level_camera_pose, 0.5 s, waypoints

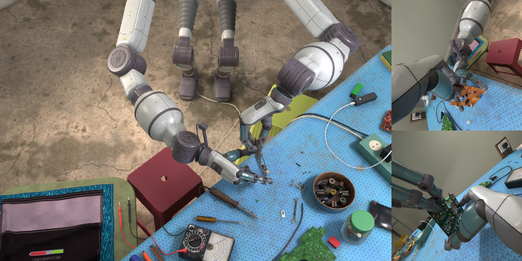R 212 1309 755, 95 24 21, 24 -13 -96, 78, tips 21 -11 152, 22 118 156, 8 56 78. L 192 1222 786, 9 90 -42, 99 -3 15, 0, tips 21 -48 153, 28 -65 154, 5 -64 155. Camera 1397, 0 83 56, 100 0 0
R553827439595524521524487404078t500500500i500500500m500500500 L548806447509590458599497515000t500500500i500500500m500500500

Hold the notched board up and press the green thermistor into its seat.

R553827439595524521524486404062t498508501i501488502m500499501 L548806446509590458599497515000t503470487i500520491m501509496
